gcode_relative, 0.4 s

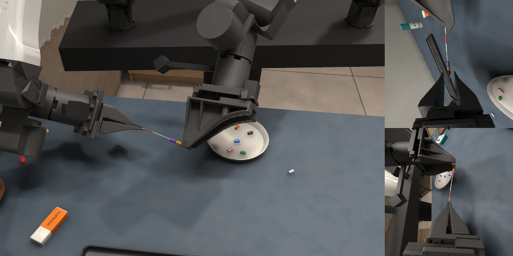R 443 -228 71, -15 86 -49, 64 -29 -71, 0. L 491 -142 84, 75 -25 -61, -52 34 -78, 24. Camera 913 -154 525, -72 3 -70, 3 100 1

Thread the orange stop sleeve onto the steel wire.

T2 G91 G1 X0.0 Y0.0 Z0.3
